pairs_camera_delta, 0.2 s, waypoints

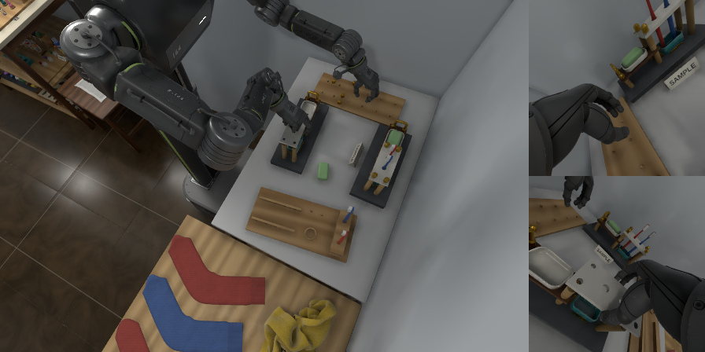R 102 -162 965, 7 41 91, 91 34 -23, 54, tips 13 8 104, 20 74 105, 5 74 105, -9 36 47, -18 35 43. L 343 -276 1027, 7 39 92, -88 -40 24, 24, tips 12 -21 104, 20 -58 105, 6 -58 106, -8 -34 56, -18 -33 50. Base. Camera 978, -8 -39 -92

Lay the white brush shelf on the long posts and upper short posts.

R: position x=+0 y=+2 z=+4 rotation rx=-0.4 ry=-0.1 rz=+0.1 grip=-15 thumb thumb_x=+1 thumb_y=+13 thumb_z=-1 index index_x=-1 index_y=-6 index_z=+0 middle middle_x=+0 middle_y=-7 middle_z=-1 ring ring_x=+0 ring_y=+0 ring_z=+0 little little_x=+0 little_y=+0 little_z=+1 | L: position x=+0 y=+0 z=+0 grip=+1 thumb thumb_x=+0 thumb_y=+0 thumb_z=+0 index index_x=+0 index_y=+0 index_z=+0 middle middle_x=+0 middle_y=-1 middle_z=+0 ring ring_x=+0 ring_y=+0 ring_z=+0 little little_x=+0 little_y=+0 little_z=-1 | base forward=+0 left=+0 turn_left=+0.0
